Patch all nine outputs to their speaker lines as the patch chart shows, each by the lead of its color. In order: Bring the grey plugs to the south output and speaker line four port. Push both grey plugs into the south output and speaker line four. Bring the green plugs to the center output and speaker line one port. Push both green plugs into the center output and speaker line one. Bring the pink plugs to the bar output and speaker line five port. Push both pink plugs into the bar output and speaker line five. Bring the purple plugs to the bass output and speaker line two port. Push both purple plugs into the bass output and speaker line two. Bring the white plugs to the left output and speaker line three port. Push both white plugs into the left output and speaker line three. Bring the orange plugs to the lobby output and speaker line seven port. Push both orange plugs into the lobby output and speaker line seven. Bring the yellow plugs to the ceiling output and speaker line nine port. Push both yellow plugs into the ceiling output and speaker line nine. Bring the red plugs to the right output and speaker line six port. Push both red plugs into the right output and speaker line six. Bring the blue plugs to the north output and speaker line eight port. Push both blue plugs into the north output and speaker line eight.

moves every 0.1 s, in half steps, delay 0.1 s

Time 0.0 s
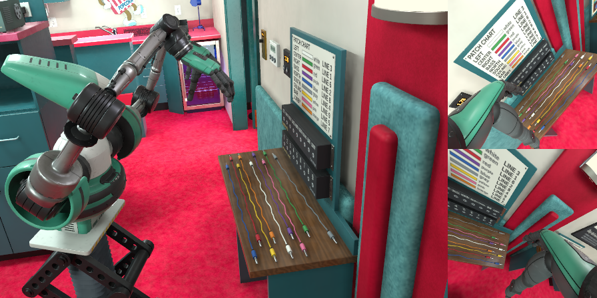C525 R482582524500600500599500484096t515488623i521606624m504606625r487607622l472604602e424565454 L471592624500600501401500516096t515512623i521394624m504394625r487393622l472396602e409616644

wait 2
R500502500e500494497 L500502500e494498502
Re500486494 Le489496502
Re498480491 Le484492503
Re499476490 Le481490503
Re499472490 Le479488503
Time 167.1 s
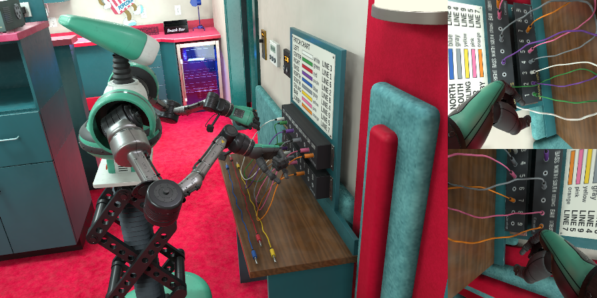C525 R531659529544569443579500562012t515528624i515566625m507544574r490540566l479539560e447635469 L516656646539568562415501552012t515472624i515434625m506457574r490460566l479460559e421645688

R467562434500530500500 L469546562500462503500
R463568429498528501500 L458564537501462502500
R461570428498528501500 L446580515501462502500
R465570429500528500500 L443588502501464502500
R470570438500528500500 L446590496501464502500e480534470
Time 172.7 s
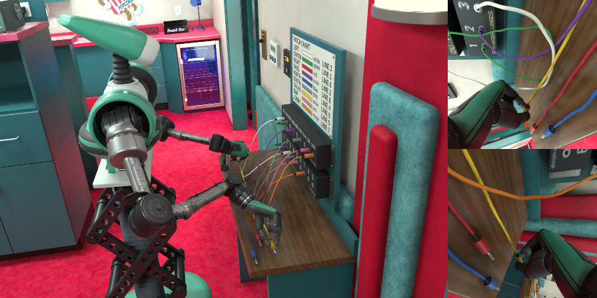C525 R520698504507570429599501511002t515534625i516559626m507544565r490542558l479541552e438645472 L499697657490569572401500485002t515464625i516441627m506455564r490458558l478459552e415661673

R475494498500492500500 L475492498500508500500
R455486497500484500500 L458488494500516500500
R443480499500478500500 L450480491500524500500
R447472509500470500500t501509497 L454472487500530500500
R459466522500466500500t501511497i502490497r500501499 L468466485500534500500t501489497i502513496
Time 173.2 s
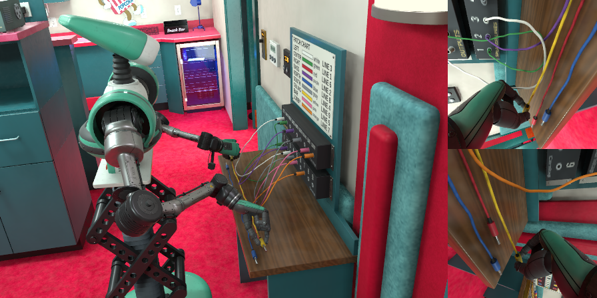C525 R510693504520569431596500528002t515535624i516559626m507544565r490542558l479541552e431634462 L490693654502569572400500503002t515464625i516440627m506455564r490458558l478459552e406656682

R482460537501464502500t501512496i502489496m500501499l500501499 L494460481500536500500t501487496i502515495r500500499
R503456550500462503500t501513496i502487496m500501498r500501498 L514456477500536500500t501486496i502516495m500500499r500499498l500499499
R517454557498462501500t501514495i502486495 L527454476500536500500t501487496i502514496
R520452557500462500500t501513496i502488496 L530454477500536500500t501485495i503515495
R521452555503462500500t501514495i502486495 L530450477500536500500t501484494i503517494m500500499
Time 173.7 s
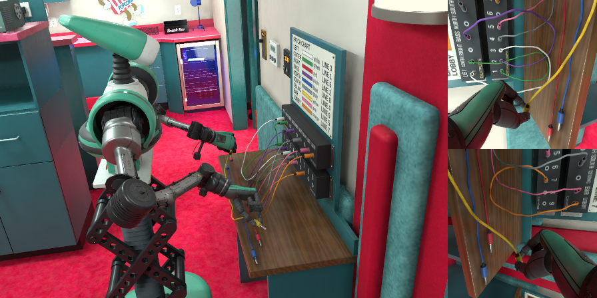C525 R511682517542569441581501559001t515535624i516559626m507545563r490543556l478542551e432625458 L494681648526569568407500536001t515464625i516441627m506455564r490457556l478458551e405647690

R523456551501462502500t502515495i503485494 L529446475497538500500t501482494i503518493e516458531
R530464540501462502500 L528436481497538500500i502519493
R536474530503462503500 L527426485500538500500
R543484516504462505500 L525416486500538500500
R548488506504462507500 L524408488499536498500
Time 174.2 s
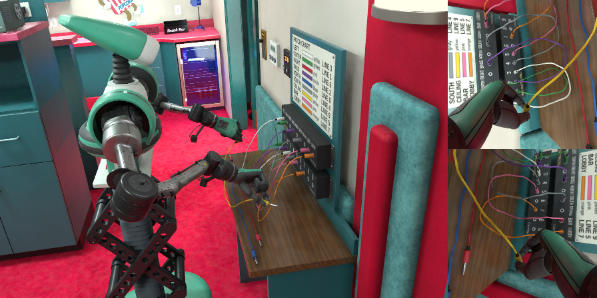C525 R520673528558571460555502583001t515535624i517558626m507545563r490543556l478542551e434619457 L502663642547569555425499566001t515464625i515441627m506455563r490457556l478458551e410635698

R549490502504462507500 L522406486497536500500
R551492501505462506500 L524412479498536501500
R554494501505462506500 L528428462498532501500
R557496501505466506500 L533446443498528501500
R558500506504472505500 L537466423498526501500
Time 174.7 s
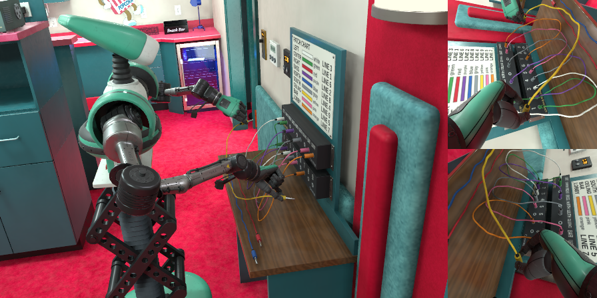C525 R534672530563576483524501597001t515535624i517558626m507545563r490543556l478542551e439617458 L509643633561570538448499585001t515464625i515441627m506455563r490457556l478458551e419629700

R557506511503478503500 L539482408498524501500
R555514521501486502500 L538490401498522501500
R550516531501492502500 L538490401498520501500
R537514540 L538490401498520501500
R524512546 L537490399498522501500
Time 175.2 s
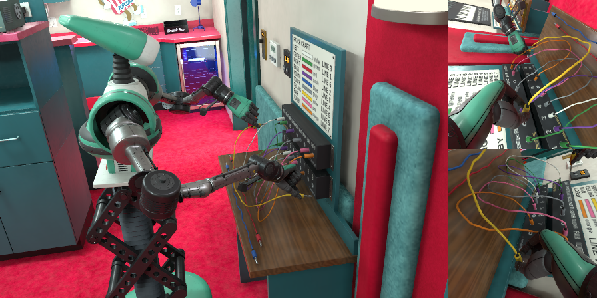C525 R547675537563578492512500599001t515535624i517558626m507545563r490543556l478542551e450626466 L520640607566571524466499594001t515464625i515441627m506455563r490457556l478458551e442638683

R508506549499498498500 L537492399498522501500
R498502549499492496500t501510497i501488496m500500499 L538492401498520501500
R493500541501486492500t501509498i501490497 L538496409498518501500
R491500532501480492500t500506498i500492497m500499500 L540504421498516501500
R490500522499476490500m500499502r500500501 L541514438497512500500
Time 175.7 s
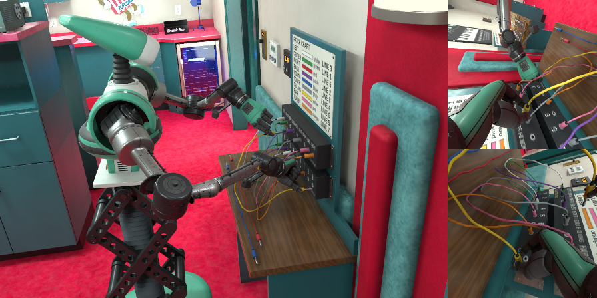C525 R548676549566575498502500600002t515535625i516559626m507545562r490543556l478542551e454631471 L531639581567573513483499599001t515464625i515441627m506455563r490457556l478458551e458636664

R493500514501476489500t501507498l501499501 L543522455497508500500
R495500507501480492500t501508498i501492498 L540528476
R495500504500486494500e502492496 L536528490
L531526499
L524520503t501484495i503516494
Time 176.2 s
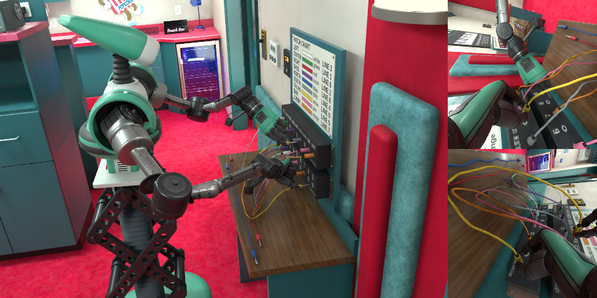C525 R547676551571570509487500599002t515534625i516558626m507544564r490542557l479541552e454629470 L541645574568573510487499599001t515464625i515441627m506455563r490457556l478458551e461636656

L515512503t500489496i502512496
L508506501t501490497i502510497m500500501
L504504502r500501501l501500501
Lm500500502l501501501
hold
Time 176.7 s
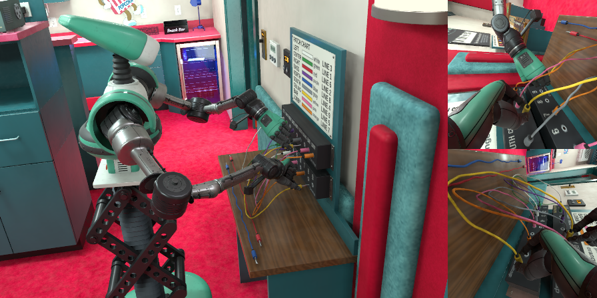C525 R547676551571570509487500599002t515534625i516558626m507544564r490542557l479541552e454629470 L544647575568573509487500599002t515465625i516441627m506455564r490458557l479459552e461637656

hold
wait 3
R501498502498502501500 L502498499
R504498502498502504500 L504498499500498500500
R507498502500502506500 L507498499
R507500502500504506500 L510498502501498502500
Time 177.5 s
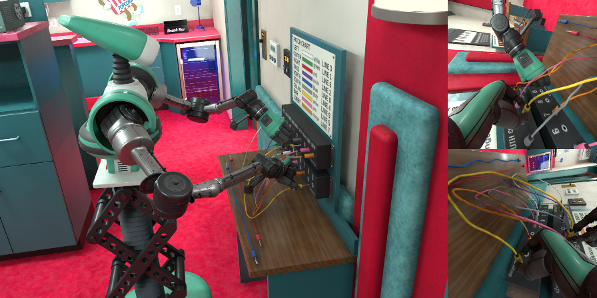C525 R547676551569571508488501599002t515534625i516558626m507544564r490542557l479541552e455630471 L544647575568573510486500599002t515465625i516441627m506455565r490458557l479459552e462636655

R508500503498504504500 L510498502501498502500
R510498502 L508498501
R510498502500500503500 L510500499500498500500
R510498502 L511500501
R508500501 L508498501
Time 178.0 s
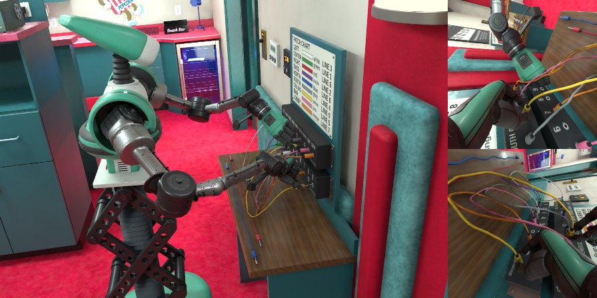C525 R550676552567574506490501599002t515534625i516558626m507544564r490542557l479541552e457630473 L547647575567573511484499599002t515465625i516441627m506455565r490458557l479459552e463635654

R506500500 L507498502
hold
hold
hold
hold
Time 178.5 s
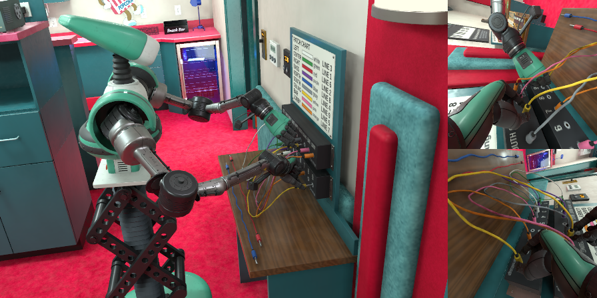C525 R551676552567574506490501599002t515534625i516558626m507544564r490542557l479541552e458630474 L549647575567573512484499599002t515465625i516441627m506455565r490458557l479459552e463635653

hold
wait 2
R508500501t501510497i502490497m500500501r500500501l500500501 L507500502t500487496i501512496r500500501l500500501
R515500503t501514496i502486495r499500500l500501500 L514502504t501483494i502516494r499500500
R520498504m500501499r500500499 L518502503m500500499r499499499l500499499
R521498503t501516495i502484494l500501499 L520500504i503517494m500500498
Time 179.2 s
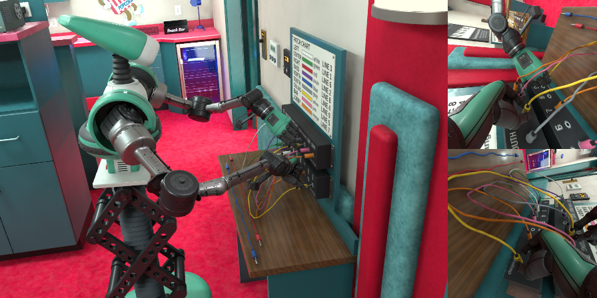C525 R552676552567574507490501599001t515534625i516558626m507544565r490542558l478541552e459631475 L550647575567573511484499599001t516464625i516442626m506455565r490458558l478459553e464634653

R520498501t501519493i503482493l500500499 L520500504t500480493i503519493r500499498
R517500501t501522492i504479492m500500499r500501499 Lt500477492i504522492
Rt502524491i505477490 Lt501475490i505525490
Rt501519493i503481492 Lt501479493i504520493
Rt500507498i501494498r500499500 Lt500493498i501507498
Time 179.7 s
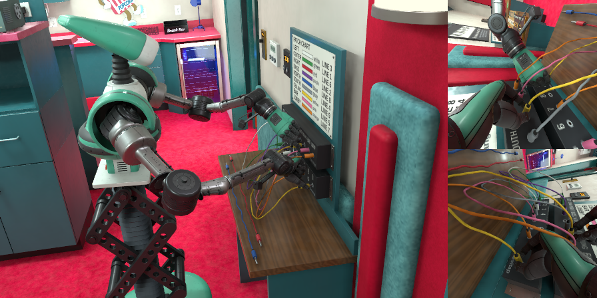C525 R554676552567574507490501599001t516535625i516557626m507545563r490543556l478542551e460631476 L552647576567573511484499599001t516464625i516442626m506455563r490457556l478458551e464634652

Rt500499500i500501500m500500501 Lt500501500i500499500
Rt500499500i500502500 Lt499502500
Rt500498500i500502500 L507502502t499502499i499498499
Rt500498500i500502500 Lt500502499i499498499
R501500502t499495500i499506500m500500501r500500502l500500501 Lt500505499i499495499m500500502r500501502l500501501
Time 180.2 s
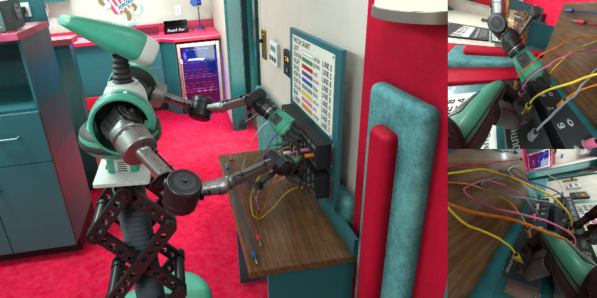C525 R555676552567574507490501599005t516532625i516560626m507545564r490542557l478542551e460631477 L553647576567573511484499599005t516467625i516440626m506455563r490457556l478458551e464634652

Rm500498504 Lt499505500i498494499
Rt499498500i499503500m499499503r500499506l501498505 Lt499503500i499497500m500501507r500502506l501502505
Rm499497505r500499504l500499503 Lm500501504r500501504l500501504
Rt500501500m500498504l501497504 L500500500502500499500i500501500m500503505
R493502498501498492500m500499504r500500502l501498503 L494502500502500490500m500501504r500500502l501501503
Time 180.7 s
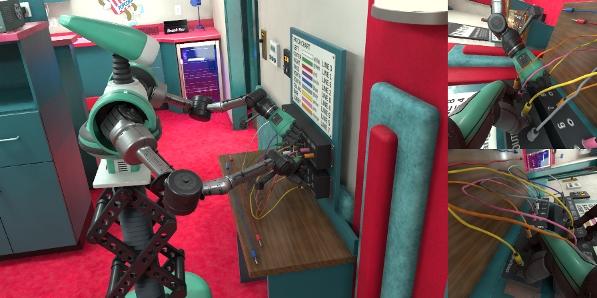C525 R555676553567574507490500599010t515528625i515565626m506543569r490541562l478540555e460631477 L553647576567573512484499599011t515471624i515434626m506456569r490459561l478460555e464634652

R487504498501496480500l501499504 L486504499503502482500r500500502l501501503
R483504499502496477500m500501502r500500502 L483506499502504477500i500501500r500500502
R483504499503496479500r500500502 L484504500502504477500t500499500m500499502r500500502l500500502
R490504498501498486500m500501502 L489504499501502486500r500500502
Rr500500502
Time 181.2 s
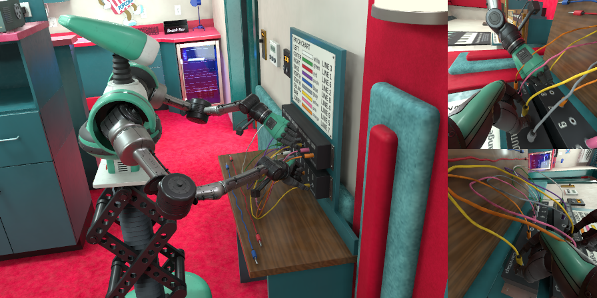C525 R552677552578562510487501599010t515529625i515565626m507543572r490541565l479539559e455633473 L550648576578561511486499599010t515471624i515435626m507457573r490459564l479461559e460639656

Rr500499501 Lm500499501r500501501
Rm500501501 Lr500501501
Rt500504500i501495500 L500498500t500498500i501504500
Rt500506500i501493500 Lt500495500i501506500
Rt500506500i501493500 Li501506500
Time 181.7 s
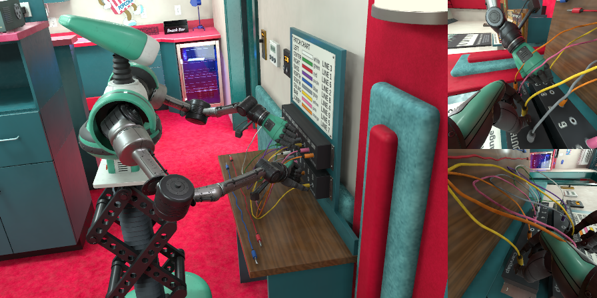C525 R553677552578561510487501599007t515531625i515562626m507544574r490540566l479539559e455633473 L550648576579560511486499599008t516470624i515437626m507456574r490460566l478461559e460639656

Rt500506500i501493500 Lt499495500i500506500
Rt500506498i501493498 Lt499500500i500502500
Rt501517494i503483493m500500498r500501498l500501498 Lt501490497i502512496m500500499r500500499l500500499
Rt503526488i505474487m500500497r500500497l500500497 Lt502479492i504521491m500500497r500500497l501500497
Rt503529487i505472486m500500497l501500497 Lt503472488i505528486
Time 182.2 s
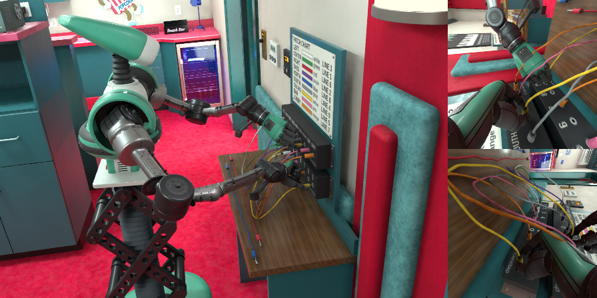C525 R553677552578561510487501599001t515534625i516557626m507544573r490541565l479539558e455633473 L550648575579560511486499599002t515466624i516442626m507456574r490460566l478461559e460639656

Rt503529487i505472486m500500497r500500497l501500497 Lm500500497r500500497
R506498500502500499500m500500497r500500497 L506498500t503472488i504528486m500500497r500500497l501499497
R511500501m500500497l500500498 L513498502t502480492i502521491m500500497
R516498500502498499500t503528488m500500497r500500497l500500498 L517498504t502484494i502517493m500500497r500500497
R520498499 L521502506t501481493i499520491m500500497r500500497l500500498
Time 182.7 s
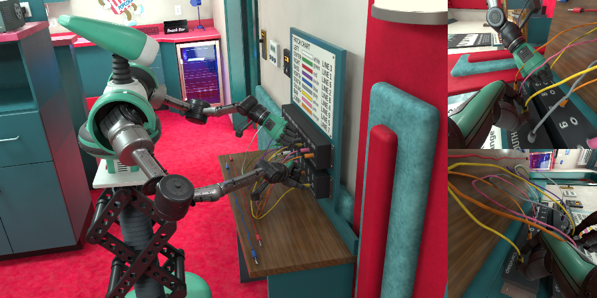C525 R553677552578561510487500599000t516535624i517557626m507544568r490540561l479539555e455633473 L551647576579560511486499599000t517464624i525443626m507456569r490460561l479460555e460638656

R526500499m500500497r500501497l500501498 L522504504t501479492i494523489m500500497l500500498
R527500498 L525502508t502477491i501527487m500500497r500499497l500500498
R528498499m500500497l500501498 L529500509t503473489i505528487m500500497l500499498
R528502502m500500497r499501499 L530500511t502472488i505527487m500499498
R526502499 L528500511m500499498r500499499
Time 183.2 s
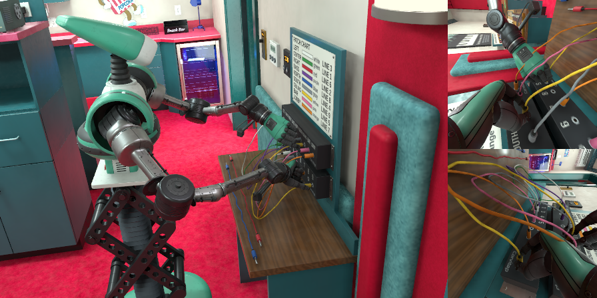C525 R555677552578561512486500599000t517535624i517557626m507544564r491541557l479541552e457634475 L553648576579561511487499599001t518465624i516443625m507456564r490459557l479460552e461637655

R520500499 L523500509l500499500
Rm500501500r500501499l500501499
L518500508t501472488r499498499l500499500
R511500501 L512502505
R504500502 L507502502
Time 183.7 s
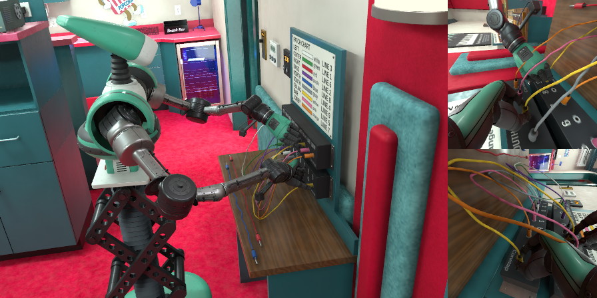C525 R556677552578561511486500599001t517535624i517557626m507545563r490542556l478542551e457634475 L554648576579561511487500599002t518466624i516443625m507455563r490458556l478458551e461637655

R501502502 L503502503
R501502502 L501500502
L504500502
R507500502 L507500502
L508500503
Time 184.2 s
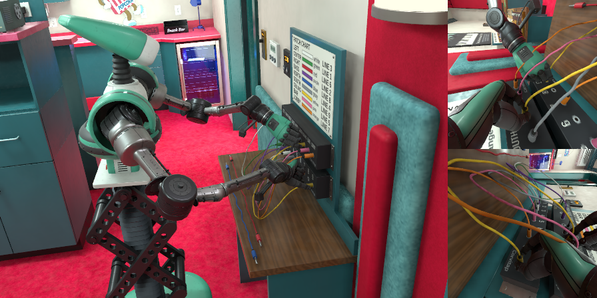C525 R556677552579561511486500599001t516535624i517557626m507545563r490542556l478542550e457634475 L554648576579561511487499599002t517466624i516444625m507455563r490457556l478458551e461637655

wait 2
Rt501515495i502485494 Lt500485495i502514495
Rt500501500i500499500 Lt500499500i500501500
Rt500499500i500501500 Lt500501500i500499500
Rt500499500i500502500 Lt500501500i500499500
Rt500499499i500502499 Lt500502499i500498499
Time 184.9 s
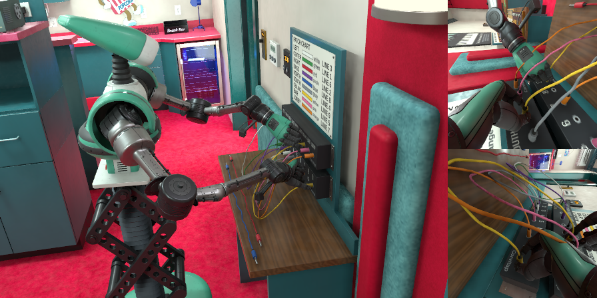C525 R556677553579561511486500599004t516532625i517559626m507545563r490542556l478542550e457634475 L554648576579560511486499599005t517468625i516441626m507455563r490457556l478458551e461637655

Rt500498500i500502500 Lt500503500
Rt499494500i499507500m500498503r500500503l500499503 Lt499506500i499493500m500501504r500502504l501502502
Rt499494500m500499503r500499504 Lt499504500i499492500r500501503l500501503
Rt499497500m500499507r500497504l501498506 Lt498502500i499494500m500501508r500502507l501502506
Rr500499505l500499503 Li500499500m499500505l500500504
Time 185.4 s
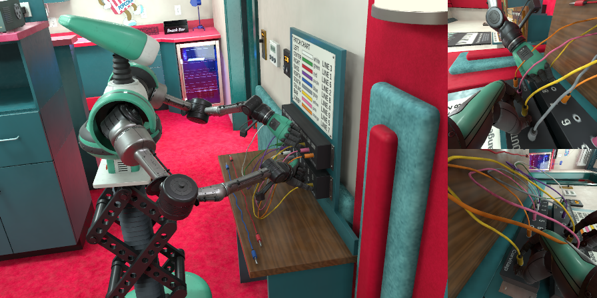C525 R557677553579561511486500599013t515527624i516566626m507544567r490541560l478540554e457634475 L555648576579560511486499599013t516473624i515433625m507456567r490459560l478460554e461637655

Ri499500500 Lm499500504r500500504l500501502
Rm499500502r500500504l500500502 Lm500500502r500500502l500500502
R497496500m499500502r500500502 L497496500m500500502r500500502
R493492498r500500502 L494494500m500500502
R485484497m500500502r500500502l500500502 L487486498m500500502r500500502l501500501
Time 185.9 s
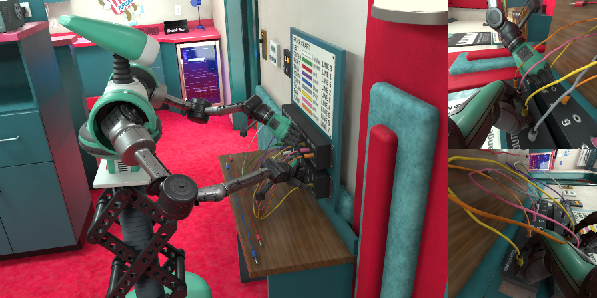C525 R556676552579561511486500599012t515527624i515566626m506543572r490540565l478540557e456634475 L554648576579560511486499599013t515473624i515434625m506456572r490459565l478460558e461637655

R475472498m500500502 L476478497m500500502
R460458500m500500502 L461472494
R445446500l501500501 L442468494l500501501
R429436503 L431470499500498500500
R419430504 L424476510500492500500
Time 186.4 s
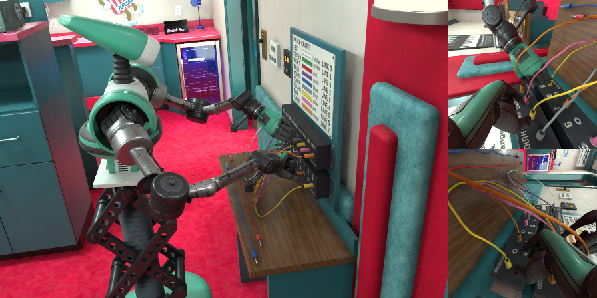C525 R544665552579561511486500599012t515527624i515566626m506543574r490540566l479539559e450626466 L542641575579560511486500599012t515473624i515434625m506457574r490459566l479461559e459638658

R419432504503502500500 L432488532500486503500
R426438500501504502500 L448502556500478503500
R444452496500510503500 L463512577498472504500
R464472492500520503500 L475520593498466504500
R483488486501528504500 L481524601498464504500
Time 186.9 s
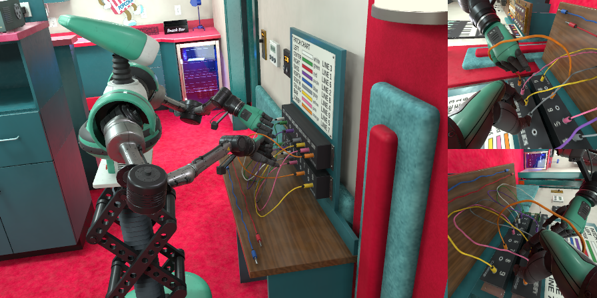C525 R527651551579561505495499600012t515527624i515566626m506543574r490540566l479539560e441616458 L529641591574562526466501594012t515472624i515434625m506457574r490459566l478461560e450643668

R499500480501534504500 L483524602498462504500
R507506478503538503500 L484524604498462504500
R510510475503538503500 L484526604498462504500
R510510475501538504500 L484526604498462504500
R509510477501538504500 L484524604498462504500
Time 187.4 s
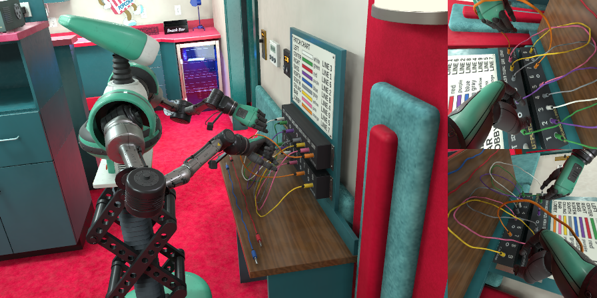C525 R528652544574565480528498596012t515527624i515566626m506543574r490540566l479539560e441621460 L523648619559565547437502577012t515472624i515434625m506457574r490459566l478461560e437645680

R509510477501540504500 L484524604498462504500
R510510475501540504500e517530520 L482524605498462504500
R510510475501538504500 L481524604498464504500
R510510475500538506500 L481526601498464504500
R508514475500538506500 L478532593500464503500e460482530
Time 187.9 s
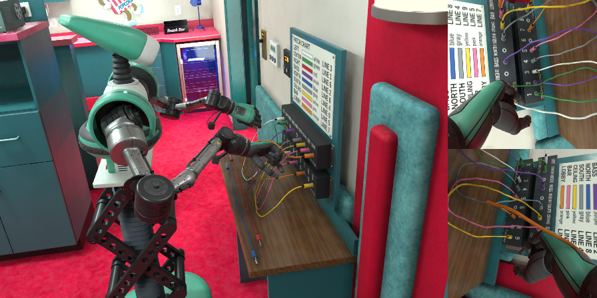C525 R530655536559568457560499580012t515527624i515566626m506543574r490540566l479539560e445629465 L518655647539568562415501552012t515472624i515434625m506457574r490459566l478461560e424642690

R505518475501538504500 L471540586500464503500
R495530476500538503500 L460550577500466503500
R481546474500538503500 L451562566500470503500
R465562472498536501500 L446568557501470502500
R452576472500536500500 L444570554502470499500
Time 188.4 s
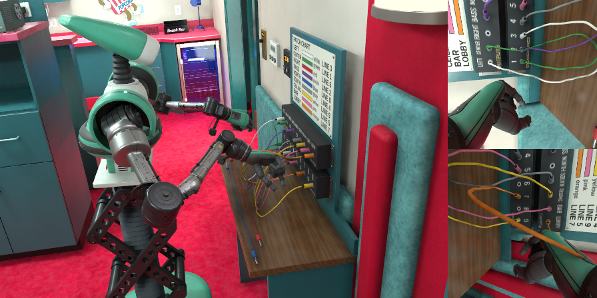C525 R526665529539570440584500555012t515527624i515566626m506543574r490540566l479539560e446638470 L506669667518569570403500525012t515472624i515434625m506457574r490459566l478461560e411638696

R445586473500536500500 L445572550500472500500
R448588476498534501500 L450574546501472502500
R456586483498532501500 L459574535501472502500
R465584490500530500500e488538526 L470572520501474502500
R476576497500526500500e495536531 L484566509500476500500e505536475
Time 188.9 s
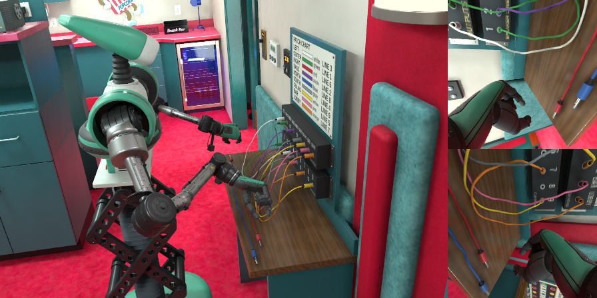C525 R513688523519570431596500526012t515527624i515566626m506543574r490540566l479539560e439647475 L493688678500569572400500500012t515472624i515434625m506457574r490459566l478461560e403641695

R487564503498522501500e499534535 L493558498500480500500
R494546508498516501500 L499542493500484500500
R495532507500510500500 L499530493500490500500
R497518503500506500500 L500516494
L500506497501498502500
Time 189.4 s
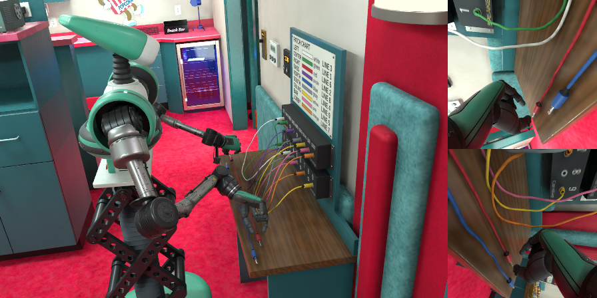C525 R510700524509570429599501513012t515527624i515566626m506543574r490540566l479539560e439653482 L492699677491569572401500487012t515472624i515434625m506457574r490459566l478461560e406648689

hold
L500500500500500500500
hold
R501502502500496500500 L500502500499498498500
R504506502500490500500 L502508499499492498500
R506514500500488500500 L503516497500490500500
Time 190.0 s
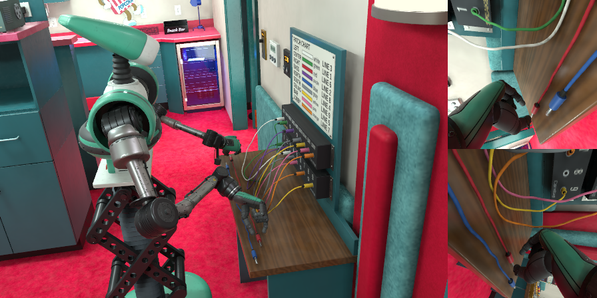C525 R511701524511570429599501516012t515527624i515566626m506543574r490540566l479539560e439653481 L492700677489569571401501484012t515472624i515434625m506457574r490459566l478461560e406650688

R506518500501488502500 L502520496500492500500
R503522500501490502500 L500520497500494500500
R500522500500496500500 L500520500
R497516500 L500516500
R497510500 L496510498
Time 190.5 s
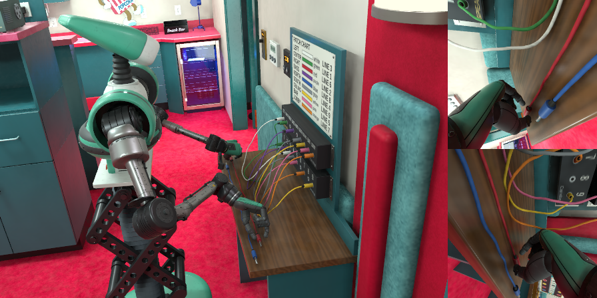C525 R512706524515570430598501522012t515527624i515566626m506543574r490540566l479539560e438653480 L492705676485569571402500479012t515472624i515434625m506457574r490459566l478461560e407653685

R496506498 L494506500
R496504498 L494506500
L494504500500500500500
R497504500t501500500 Li500502500
hold
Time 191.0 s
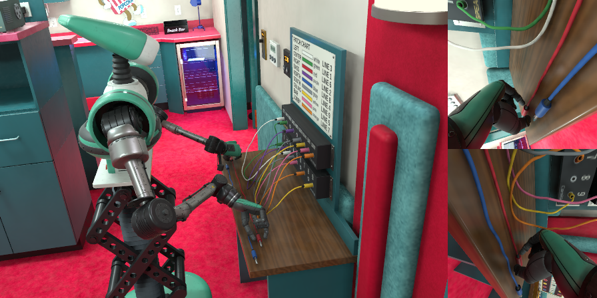C525 R511706524516570430598500522012t514528624i515567626m506543574r490540566l479539560e438653480 L492706676486569571402501480012t514472624i515433626m506456574r490459566l478461560e407653685

Ri501498499 L498504501t502501500
Rt501505500i501493499 Lt501496500i501507499
hold
Ri501495500
Rt501505500i501494500 Lt501496500i501506500
Ri501494500 Lt501496500
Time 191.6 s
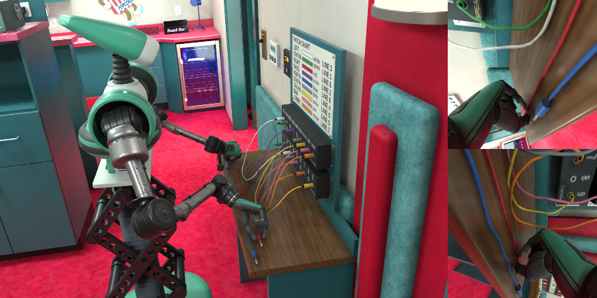C525 R511706524516570430598500522006t515533624i515564626m506543574r490540566l479539560e438653480 L492706676486569571402502480007t514468624i515437626m506456574r490459566l478461560e407653685

Rt500504500i501493500 Lt501496500i501506500
Rt500505500i501491499 Lt500496500i501508499
Rt500505500i501490499 Lt500496500i501508499
Rt501503499i502491498r500500499 Lt501498499i501506498
Rt501508496i502486495m500500498r500500498l500500498 Lt501493497i502511496m500500499r500500498l501499499
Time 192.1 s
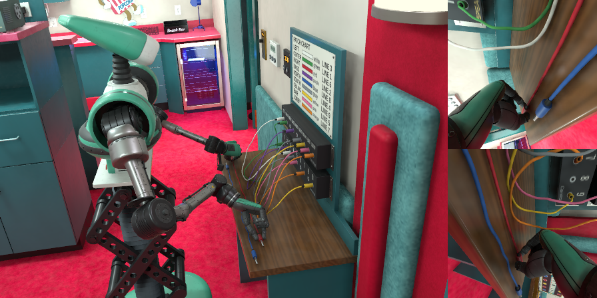C525 R511706524516570430597500522001t514536625i515561627m506543574r490540566l479539560e438653480 L492705676486569571402502480002t515465625i515439627m506456574r490459566l478461560e407653685

Rt502514495i503482493m500500497r500500497 Lt502488495i503516494m500500497r500500497l501500497
Rt502515495i503482493m500500497r500500497l501500497 Lt502486495i503517494
R496502498t502515495m500500497r500500497 L497504500m500500497r500500497l501500497
R496498498m500500497r500500497l501500498 L497498500t501488496m500500497r500500497l501499497
R499488498m500500497r500500497l500500498 L497490500m500500497
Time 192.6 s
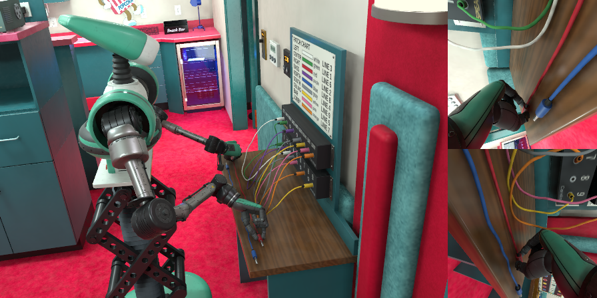C525 R511706524515570430598501522000t515536624i516559626m506544570r490540562l479540556e437653480 L492705676486569571402501480000t515464624i516441626m506456570r490459562l479461556e407653685

R500478500t501512496i502485495m500500497r500500497l500500498 L497480500t501490497i502514495m500500497r500500497l500500498
R500468500t501508498i502490497m500500497r500500497l500500498 L500468500t500494498i501509497m500500497l500500498
R500458500t501507498i501491497m500500497l500501498 L500458500t500495499i501508498m500500497r500499497
R502462499r500501498 L500462500m500500497l500499499
Ri501492498m500501498 L500480500i501507498
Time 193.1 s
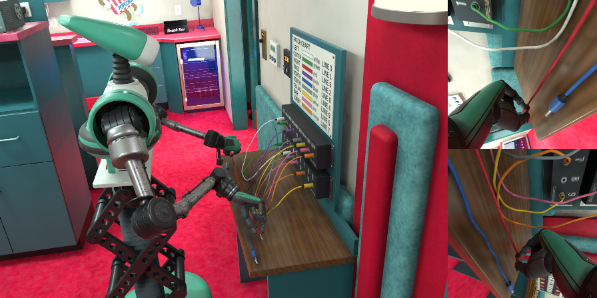C525 R511698524515570430597501522001t515535625i516559626m506544566r491540558l479540553e438651478 L491697676486569571402501480002t515466624i516441626m507456566r490459558l479460553e407651687

R500496500t501509498r499502500 Lt501493498r500499499l500499500
hold
hold
hold
R492496499500496500500 L492498499500504500500
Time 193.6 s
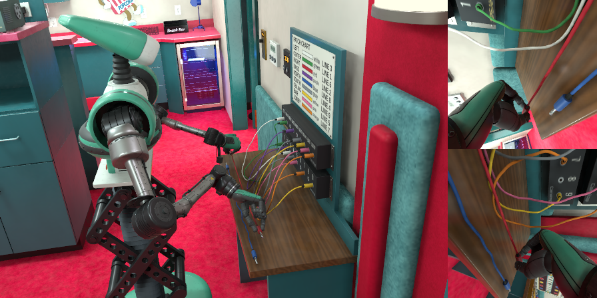C525 R511697524515570430598501522002t515535625i515560627m506545564r490542558l479541553e438651478 L492697676486569571402501480002t515465624i516441626m507456565r490458558l478459553e407651687

R483492499500490500500 L483494499500510500500
R472486498500482500500 L475486495500518500500
R466478500500476500500 L471478488500524500500
R474468509500470500500 L475472474500530500500
R484462519500466500500t501509497i501490497m500500501 L487466461500536500500
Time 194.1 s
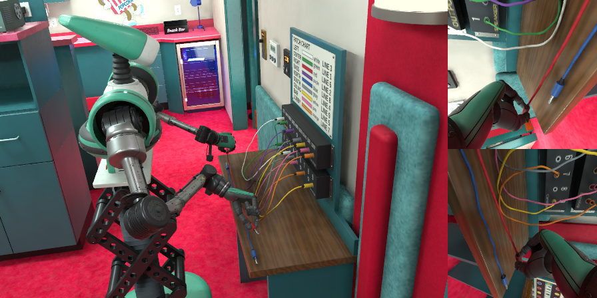C525 R505692525528570434592501540002t515535625i515560627m506545564r490542558l479541553e435644470 L486692673499569572400501498002t515465624i516441626m507456565r490458558l478459553e401643694

R501456531500464500500t501508497i501491497 L510460447501538502500
R514454538500464500500t501510497i502489497r500501499e516466481 L526456438501538502500e517490507
R522450541500462500500t501509497i501491497 L533454432500538500500m500500501e524500500
R525450542500462500500t502511497i502489497m500500499l500501499 L536454429500538500500t501492498i501508498e524504498
R524444540501464502500t502512496i502488496m500500498r500500498 L535452430498538501500t501491497i501509497m500499500l500500499
